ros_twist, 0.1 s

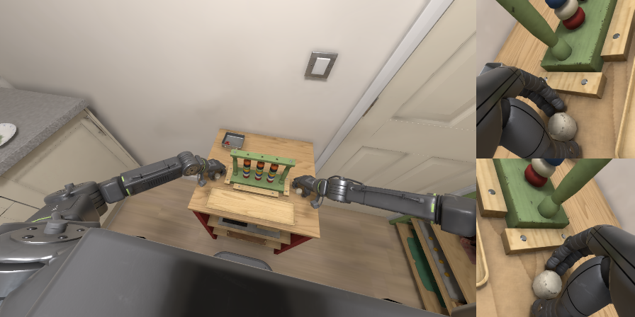R 467 -186 818, 0 0 -100, 77 64 0, 36, tips 13 15 105, 20 64 105, 6 64 106, -8 34 56, -18 33 50. L 465 186 817, 0 0 -100, -77 64 0, 37, tips 13 -15 104, 20 -64 105, 5 -64 105, -8 -34 56, -18 -33 50. Base. Head 12 54. Camera 125 15 1465, 57 12 -81, 21 -98 0

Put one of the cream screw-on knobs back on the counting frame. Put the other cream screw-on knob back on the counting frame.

right_twist: {linear: {x: 0.000, y: 0.000, z: 0.000}, angular: {x: 0.00, y: 0.00, z: 0.00}}
right_gripper: {position: 0.035}
right_thumb: {thumb_x: -0.001, thumb_y: 0.018, thumb_z: 0.000}
right_index: {index_x: 0.000, index_y: -0.015, index_z: 0.000}
right_middle: {middle_x: 0.000, middle_y: -0.020, middle_z: 0.000}
right_ring: {ring_x: 0.000, ring_y: 0.000, ring_z: 0.000}
right_little: {little_x: 0.000, little_y: 0.000, little_z: 0.000}
left_twist: {linear: {x: 0.000, y: 0.000, z: 0.000}, angular: {x: 0.00, y: 0.00, z: 0.00}}
left_gripper: {position: 0.036}
left_thumb: {thumb_x: 0.000, thumb_y: -0.016, thumb_z: 0.000}
left_index: {index_x: 0.000, index_y: 0.011, index_z: 0.000}
left_middle: {middle_x: 0.000, middle_y: 0.000, middle_z: 0.000}
left_ring: {ring_x: 0.000, ring_y: 0.000, ring_z: 0.000}
left_little: {little_x: 0.000, little_y: 0.000, little_z: 0.000}
cmd_vel: {linear: {x: 0.000, y: 0.000}, angular: {z: 0.00}}
head: {pan: 0.00, tilt: 0.00}
